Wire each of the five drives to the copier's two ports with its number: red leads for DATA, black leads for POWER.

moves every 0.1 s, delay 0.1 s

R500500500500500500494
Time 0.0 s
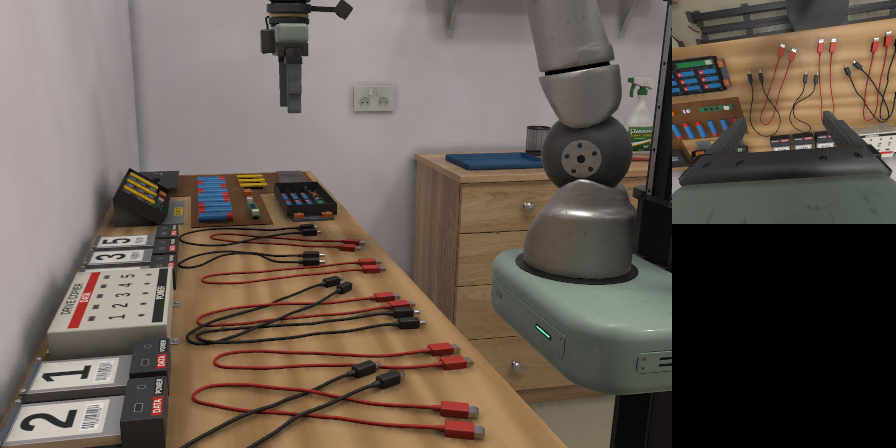C514 R483526534500600500517500401110e562444497

R502499498500500498500
R505498495501500496485
R509498489502501492500
R513497483502501488485
R515496480502501485500
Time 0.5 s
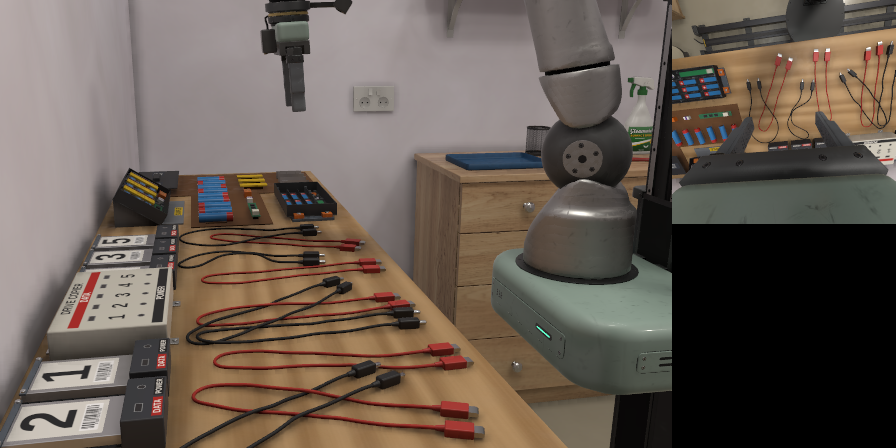C514 R486525530512599502516500401074e561444495

R516495480502501484485
R516495480503501484500
R517496480503501484485
R517496480502502484500
R516495480502502484486
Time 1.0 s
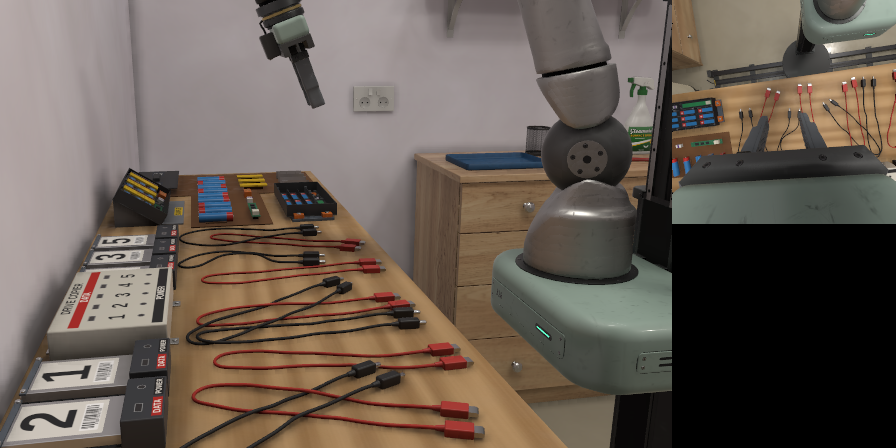C514 R496522518541591506513500401044e557445493

R516496480502501484500
R516496481501501485495
R513496484501501487500
R509498489501501491500
R505499493500501495500
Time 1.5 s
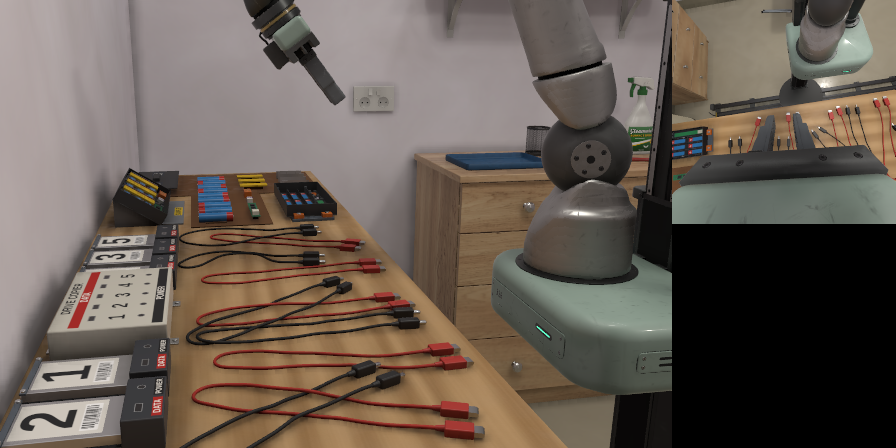C514 R503520510561579508512500401025e552447492

R503499497500500497500
hold
hold
hold
R500501500
R500504500e500503501
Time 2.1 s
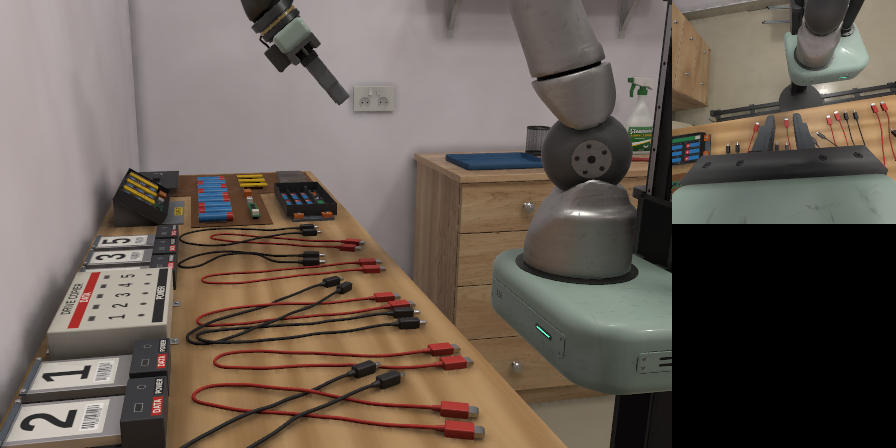C514 R504520508564576508512500401025e551447492

R500509500e500509501
R499515500e500516500
R500520500e500520500
R500524500e500521500
R500525500e499521500
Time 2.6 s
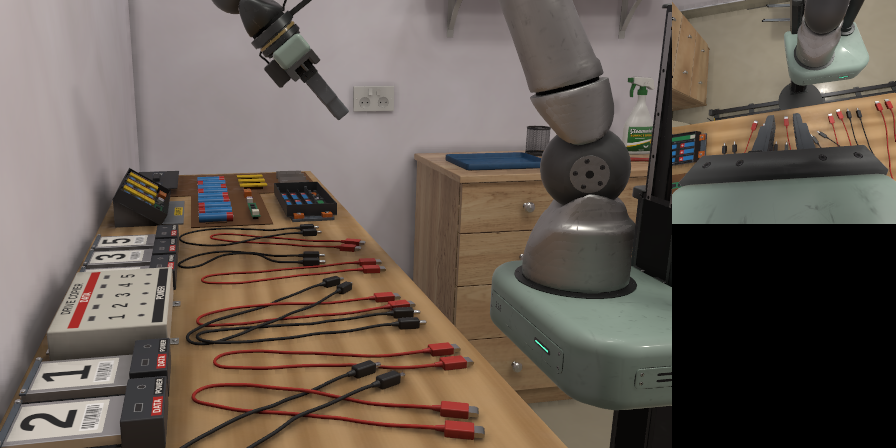C514 R504526508564577508512500401025e551453492

R500523500e499521500
R500521500e500520500
R500519500e501520500
R500519500e501520500
R500520500e500520500
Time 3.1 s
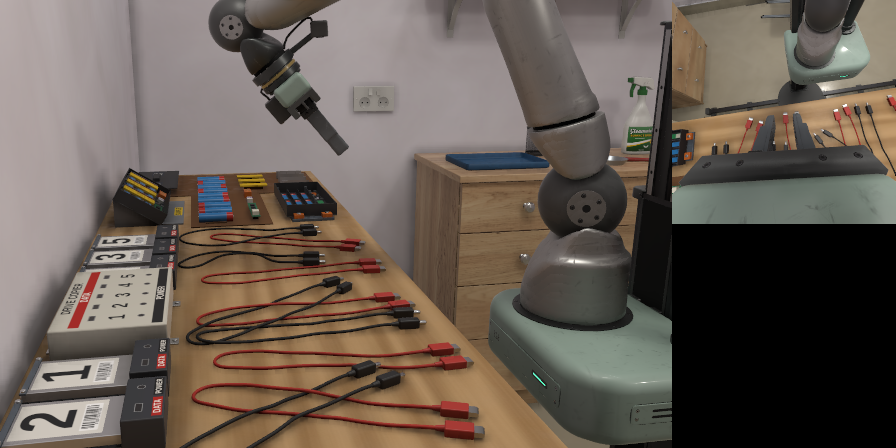C514 R504539508564577508512500401025e551465492

R500520500e500520500
R500520500e500520500
R500520500e500520500
R500520500e500520500
R500520500e500520500
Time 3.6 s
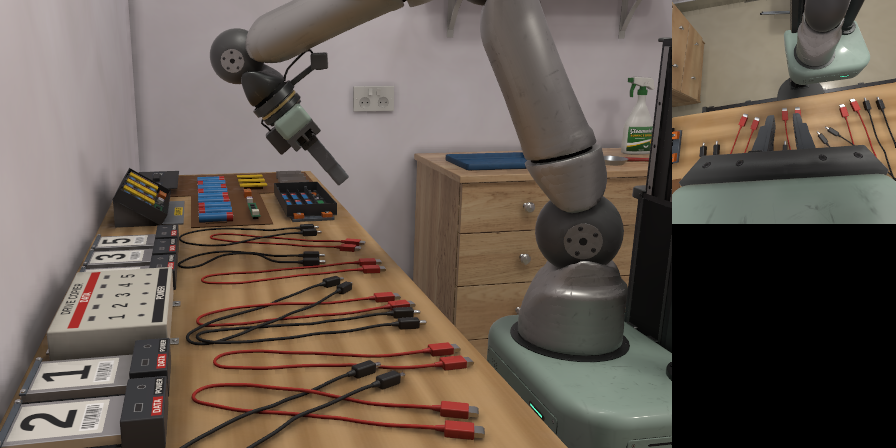C514 R504551508564577508512500401025e551478492

R500519500e501520500
R500520500e501520500
R500519500e500520500
R500516500e501519500
R500511500e502517499
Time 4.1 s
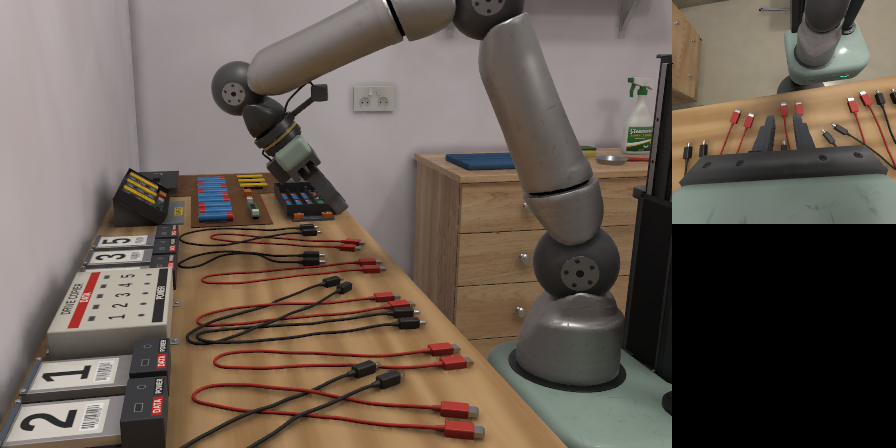C514 R504562508564576508512500401025e551489492

R500505500e502510499
hold
hold
hold
hold
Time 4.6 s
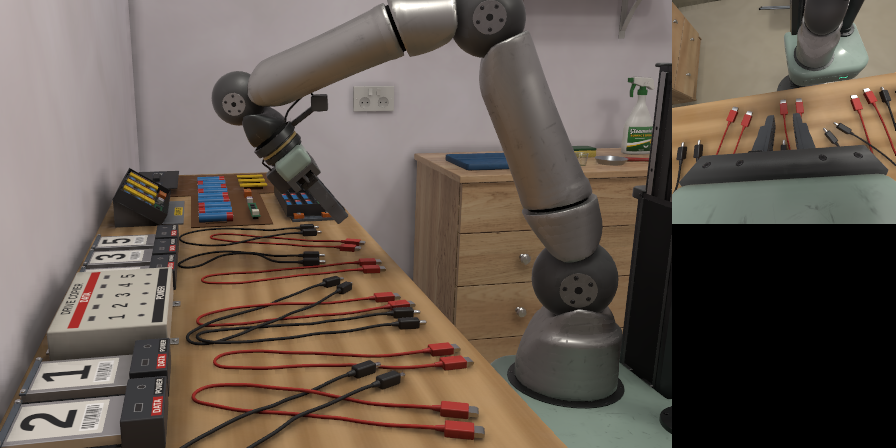C514 R504564508564577508512500401025e551492492

R502509500
R503517500
R504520501
R504518501
R503512500
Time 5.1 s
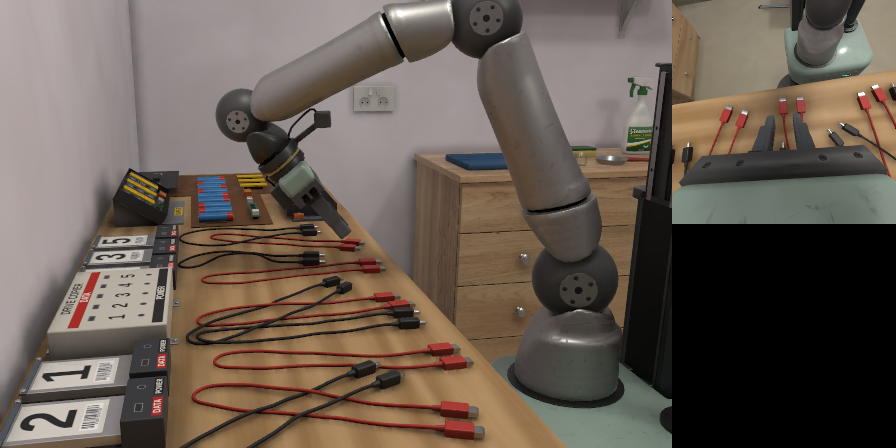C514 R505572509564576508512500401025e550492492

R501506500
hold
hold
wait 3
R506504501500500498500
R512508502500500496500
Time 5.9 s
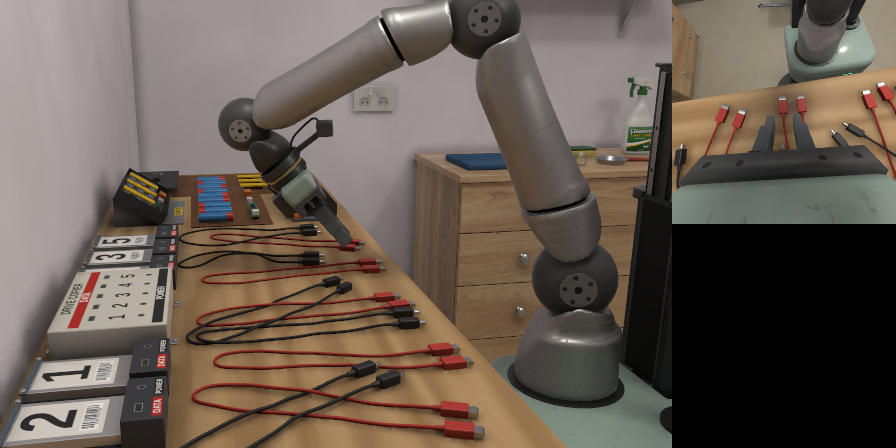C514 R506573509564576508512500401025e550492492

R515511503500500495500
R515512503501500495500
R512512503501501496500
R508511502
R504509501
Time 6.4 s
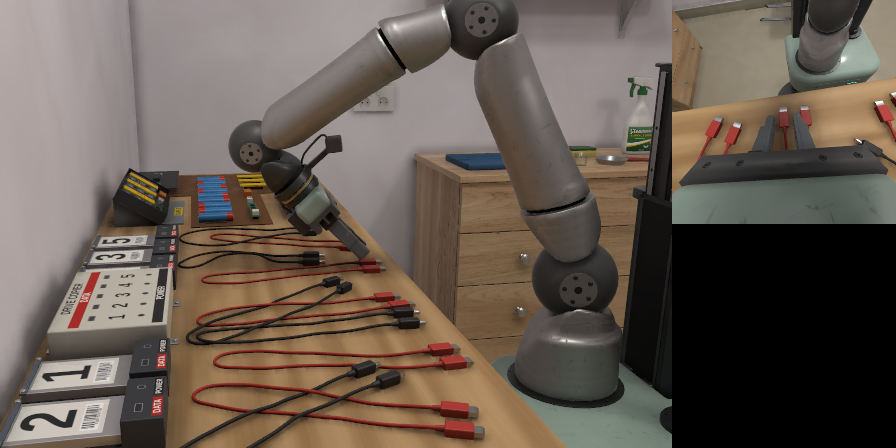C514 R513579510570571508511500401025e549493493

R502506500
hold
hold
R500500500500500500475
hold
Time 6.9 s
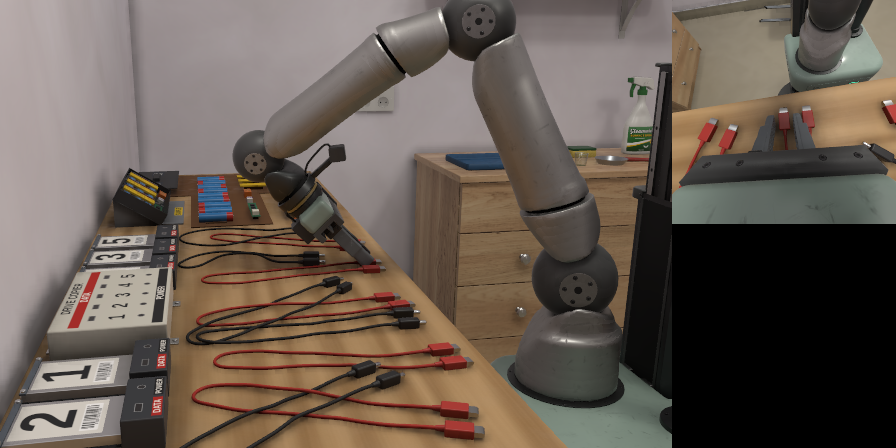C514 R514582510570571508511500401025e549493493

hold
hold
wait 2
R499492500499499503500
R496483500499499507500
R488478505499500512500
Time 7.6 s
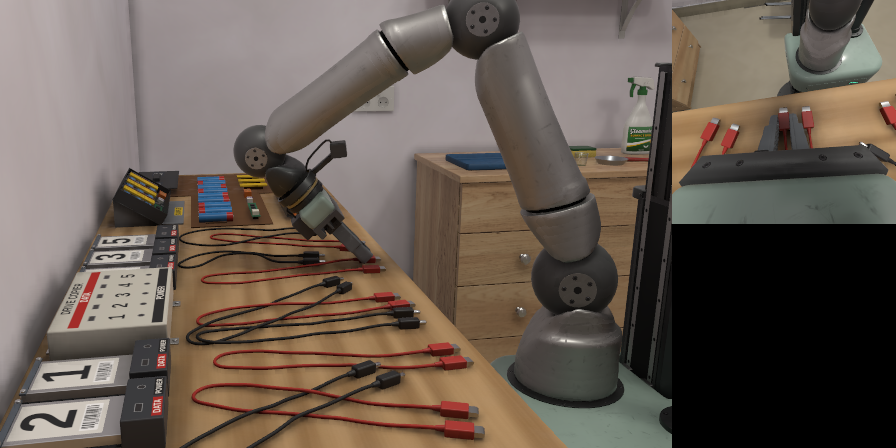C514 R513579510568573508512500401015e550492493

R478478510498500515500
R472481514498499517500
R469485516498499517500
R468487517498499518500
R467488517498499518500
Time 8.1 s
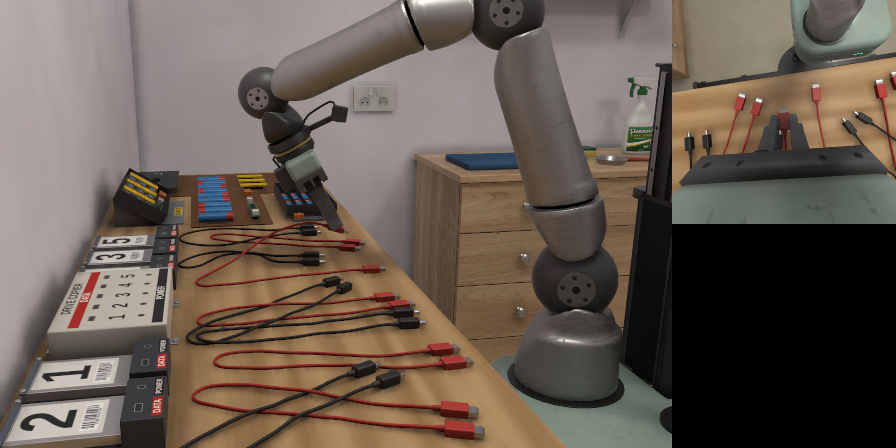C514 R498568518540591505513500401015e559489493

R467488516498499518500
R467489515497499518500
R466490514497499518500
R465491513498499518500
R465493510498499518500
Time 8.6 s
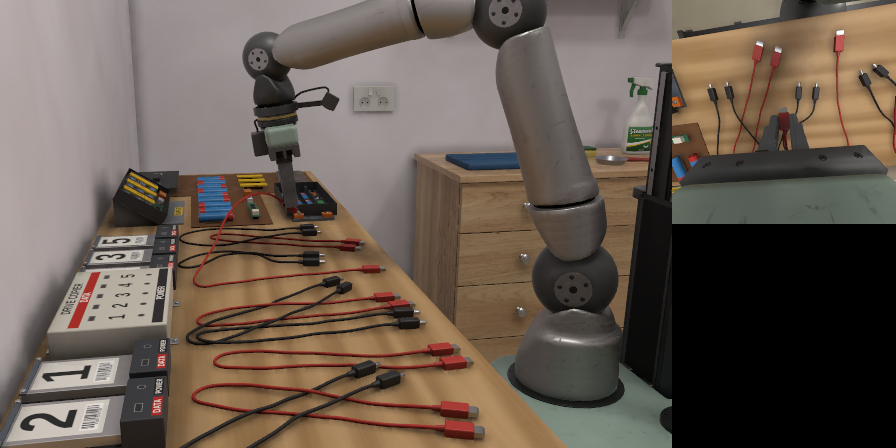C514 R481563525511599501515500401015e559489495

R465494509497499519500
R463496507497499519500
R463497505497499518500
R462499503497499518500
R462501502497499518500
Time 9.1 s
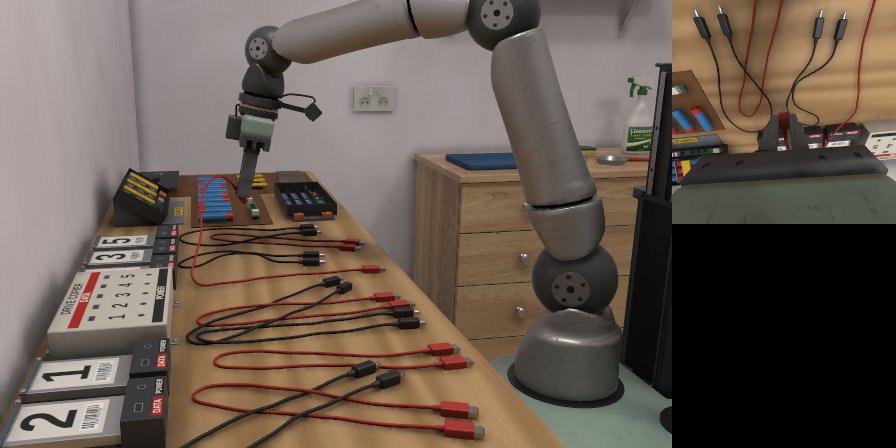C514 R459560530473596495517500401015e557490498

R462503500497499518500
R461503499497499518500
R462505499496499518500
R464508499496499518500
R470512498497499516500
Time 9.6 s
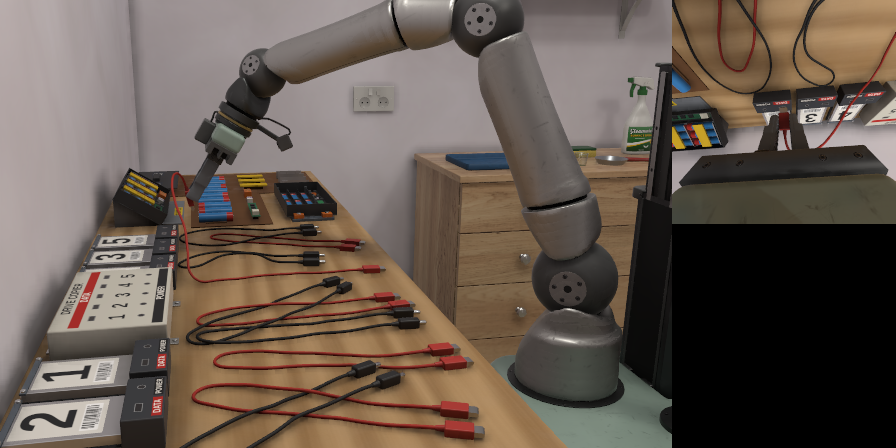C514 R438562530443582489519500402015e552493502

R478515497498500514500
R487515498498500510500
R494513499498500506500
R498508499
R499503499500500501500
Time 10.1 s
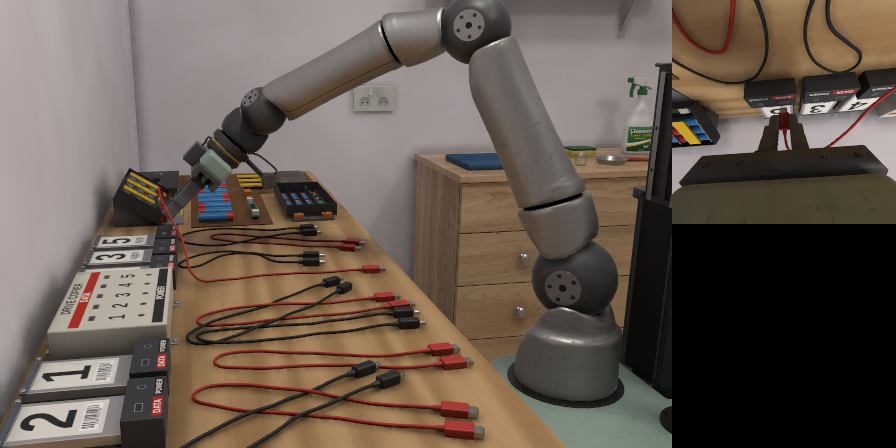C514 R431569529431571487519500402015e551494507

hold
hold
hold
R500503499
R500505499
R500506499
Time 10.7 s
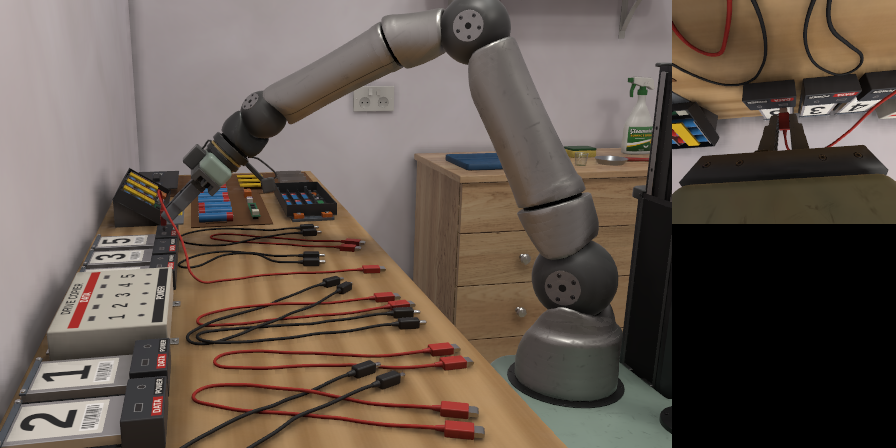C514 R431570529431571487519500402015e550495507

R500507500
R500509500
R500513500500499499500
R500517500500499497500
R499519500
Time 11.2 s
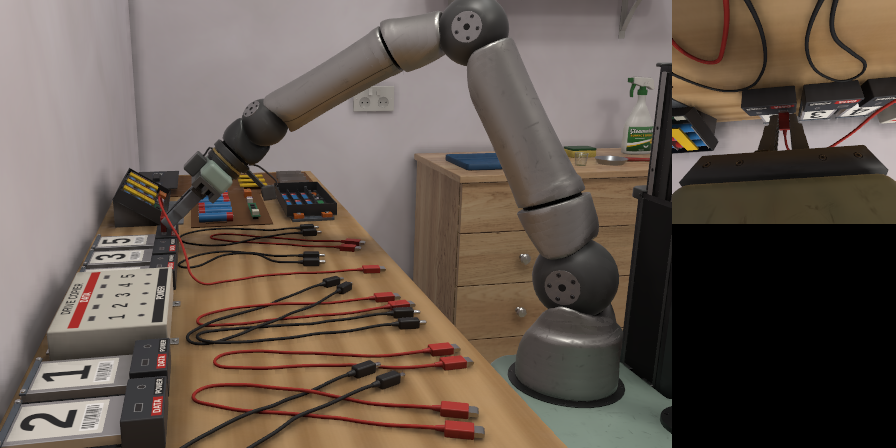C514 R431573529430570486520500402015e550495509

R499516500
hold
R500511500
R500506500500500498500
R500502500
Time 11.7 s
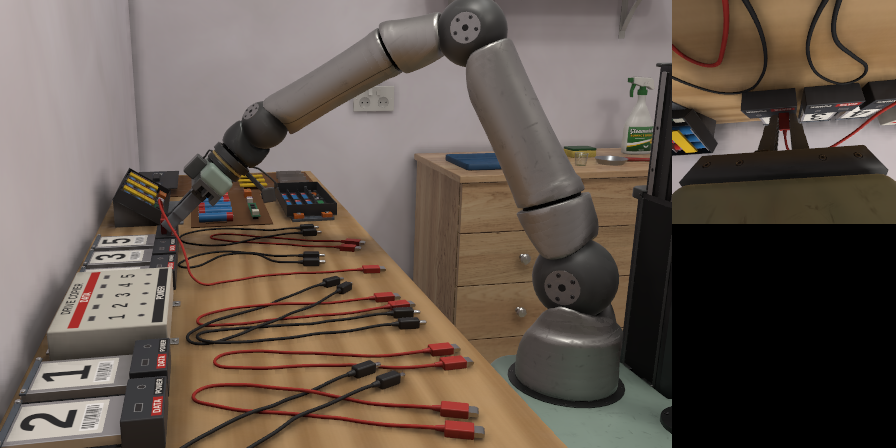C514 R431573529430570486520500402015e550495509

R500499500
hold
R500499500500500500500
hold
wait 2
R500499500500500500510
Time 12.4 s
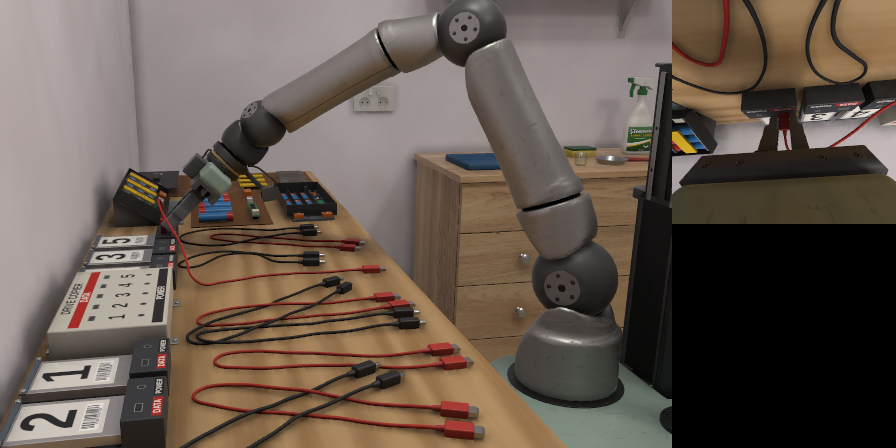C514 R431573529431571486520500402015e549495509

R500499500500500500509
hold
hold
R501499500
R505496501500500497500
R511491502501500494500
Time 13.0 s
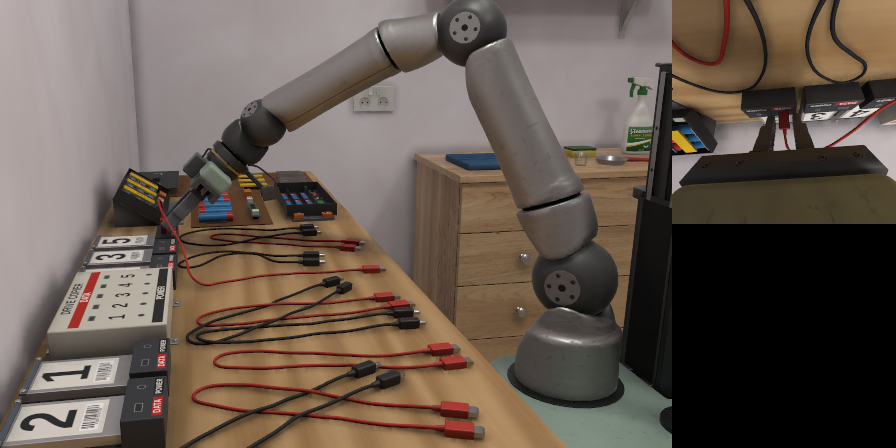C514 R431572529431571486520500402024e550495508

R518484502502500489500
R526480503503501484500
R530480501504501482500
R533484498504501482500
R535487496503501482500
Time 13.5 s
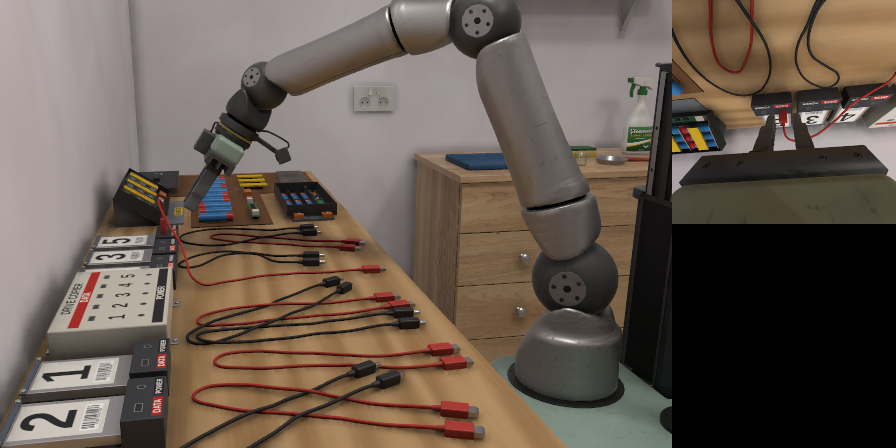C514 R444563530451587491519500402024e554491500

R536489494503501482500
R536492490503501481500
R535494488503501481500
R534498486503500482500
R534501483503500482500
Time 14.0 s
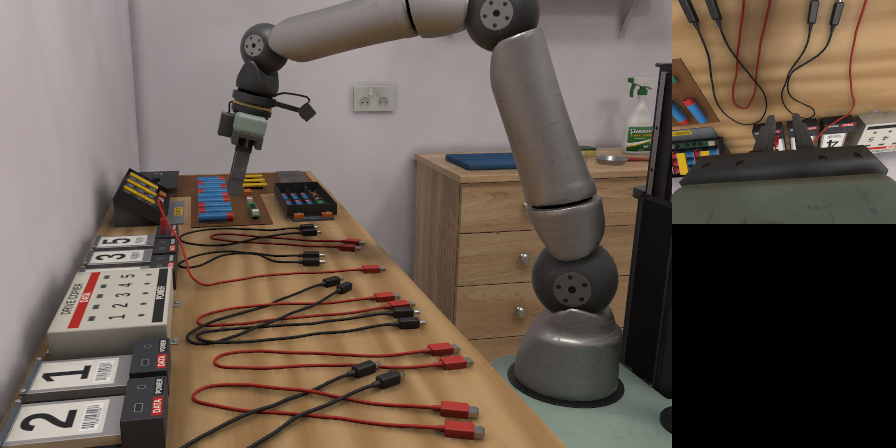C514 R463558525483598497516500401024e558490495

R533503481503501481500
R532505480503501481500
R531507479503500481500
R531508478503500482500
R530511478502501482500
